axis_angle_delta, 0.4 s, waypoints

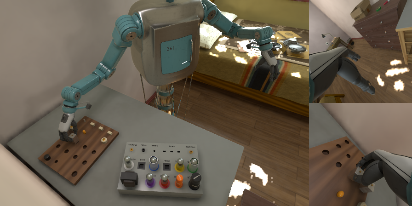R 185 -659 74, 0 0 -100, 62 -79 0, 22, tips 16 30 123, 24 66 125, 6 66 124. L 397 423 205, 0 0 -100, -100 0 0, 96, tips 15 12 123, 21 -106 124, 4 -106 125. Base. Camera 862 -517 816, -64 32 -70, 47 88 -3

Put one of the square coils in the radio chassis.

right position: 5.4 1.7 5.7; rotation: -0.04 -0.02 1.00 2.3; gripper: 0.7; thumb: 0.4 3.3 -1.5; index: -0.2 -1.9 -0.6; middle: -0.1 -1.6 -0.7
left position: 0.0 0.0 0.0
base: 0.0 0.0 0.0
